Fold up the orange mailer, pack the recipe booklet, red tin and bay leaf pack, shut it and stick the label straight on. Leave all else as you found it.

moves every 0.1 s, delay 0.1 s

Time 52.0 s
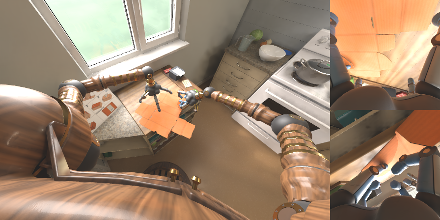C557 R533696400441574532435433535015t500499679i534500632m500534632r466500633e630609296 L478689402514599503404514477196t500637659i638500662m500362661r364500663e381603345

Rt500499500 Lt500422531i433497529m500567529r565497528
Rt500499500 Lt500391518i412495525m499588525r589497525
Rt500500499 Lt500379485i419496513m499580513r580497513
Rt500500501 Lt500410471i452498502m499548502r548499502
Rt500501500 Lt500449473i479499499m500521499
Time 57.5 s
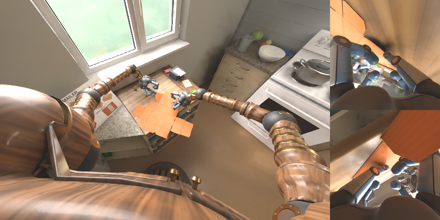C556 R519699400440573532435432534010t500505675i534500632m500534632r466500633e624610302 L476692425563575479429566525017t500502680i534500632m500465632r465500632e392616345

Rt500458516 L509492495t500495497
Rt500457516 L496497501
Rt500458516 L486506506t500503502
Rt500459516 L483517507t500505503
Rt500457517 L489523504
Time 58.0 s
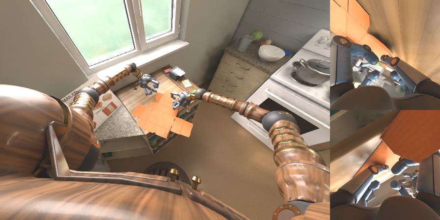C556 R518699400440573532435432534011t500504674i534500632m500534632r466500633e623610302 L474691425563574478430567525012t500496677i534500632m500465632r465500632e393617346

Rt500458517 L499520500
Rt500459517 L507512497500500501500e508501504
Rt500461516 L511502495
Rt500463516 L511493495
Rt500465515 L512486494
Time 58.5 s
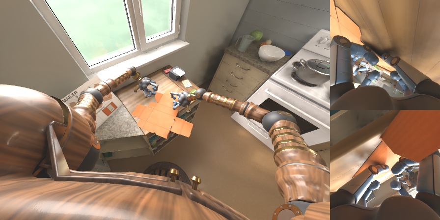C556 R519699400440573532435432534011t500504675i534500632m500534632r466500633e623610302 L475698425563574478430567525015t500500679i534500632m500465632r465500632e395619346

Rt500466515 L516482494500501500500
Rt500468514 L519482492500503500500
Rt500469514 L523485491500505500500
L526488490500505500500e509495508
Rt500469514 L528494489e509498507
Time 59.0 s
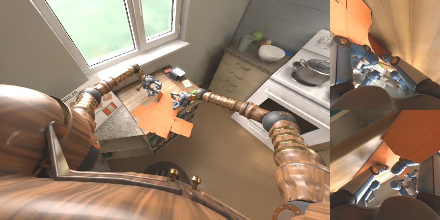C556 R519699400440573532435432534009t500506674i534500632m500534632r466500633e623610302 L485690421562575475431566529016t500501679i534500632m500465632r465500632e395616347

L527501488e509503504
Rt500469514 L525508488499501499500t500498499
Rt500469515 L523514490
Rt500470515 L519519491500500500500t500498499
L514521493
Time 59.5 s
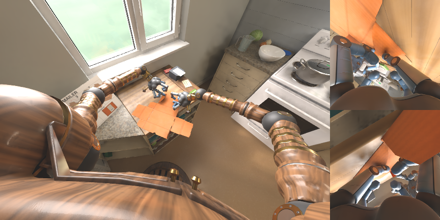C557 R519699400440574532435432534008t500507674i534500632m500534632r466500633e623610302 L498693415561574473432567530014t500499678i534500632m500465632r465500632e400620347

Rt500471513 L508516496
Lt500501501
Rt500469514 L501502499t500503502
Rt500470514 Lt500504502
Lt500503501
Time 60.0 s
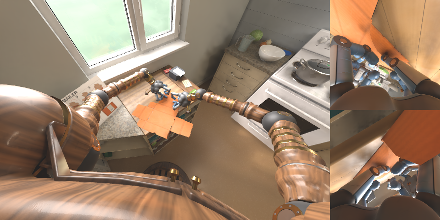C556 R519699400440574532435432534007t500507674i534500632m500534632r466500633e623610302 L500698414561574473432567530010t500495676i534500632m500465632r465500632e402622347

R498505498t500469514e495499505 Lt500504502
R493496497499498499500t500466515e495494508 Lt500507503
R488487496499496499500t500469514e495492509 Lt500508504
R484481494499495499500t500472511e495490509 Lt500509505
R481479488500496500500t500481507e497489508
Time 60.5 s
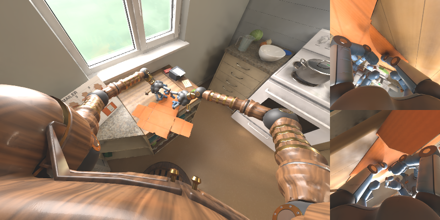C557 R515694399440574529433433533027t500487684i534500632m500534632r466500633e622605304 L500698413561574473432567529011t500496676i534500632m500465632r465500632e402622346

R479479480500497500500t500492503 Lt500509505
R477484468500498500500t500502500 Lt500509505
R477492459t500516495 Lt500510506
R477498453t500520493e505504494
R475500452t500517494e503509493 Lt500512506
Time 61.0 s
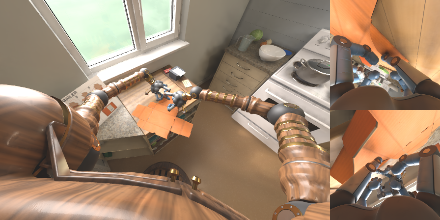C557 R503687383439575527432433530032t500482686i534500632m500534632r466500633e625602304 L500698413561574473432567530011t500496677i534500632m500465632r465500632e402622346

R476503453t500513494e501516491 Lt500510505
R478507455t500508496 Lt500514507
R483516463
R489526476 Lt500513506
R495529488 L498496499t500517508e501495504
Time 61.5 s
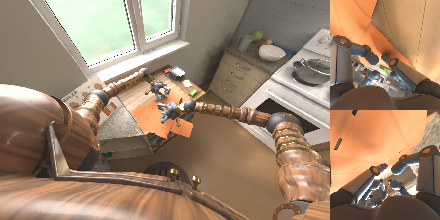C557 R492692362439574527432433530015t500500679i534500632m500534632r466500633e624615297 L500698414562574473432567530012t500497678i534500632m500465632r465500632e402622346

R499525495 L496486500t500513506e496490505
R500516498 L489474504t500512505
R501507498 L480464508t500506502
R500503498t500493504 L469465510
Rt500491505 L459474509t500493497e484485500
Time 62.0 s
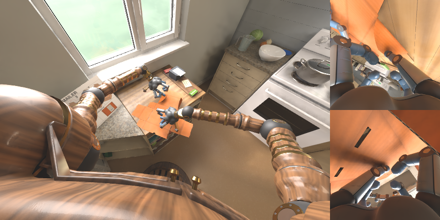C557 R491701360439574527432433530008t500507675i534500632m500534632r466500633e623619295 L494686416561575474431566530027t500512684i534500632m500465632r465500632e394616347

Rt500490506 L453485502t500489496e479489494
Rt500488507 L452492490t500489495e473497484
Rt500487507 L454500477e470504476
Rt500487507 L456505471e470507472
Rt500486507 L462512469e475510471
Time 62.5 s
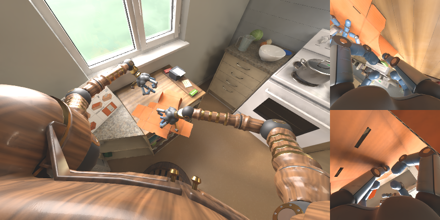C557 R491701360439574527432433530008t500506675i534500632m500534632r466500633e623619295 L469681412561575474432567530015t500500679i534500632m500465632r465500632e378615335

Rt500484509 L470520467e481514471
Rt500483509 L478523470e487514475
Rt500482509 L485519476e492511482
Rt500483508 L491512485e496506490
Rt500483508 L496505493
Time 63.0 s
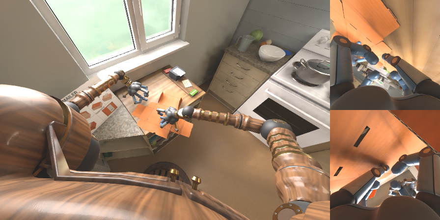C557 R491700360439574528432433530009t500505676i534500632m500534632r466500633e624619296 L455691398562574474432567530015t500500679i534500632m500465632r465500632e369621322

Rt500480510
hold
Rt500478510
Rt500479510 L502504499
Rt500478510 L505512498
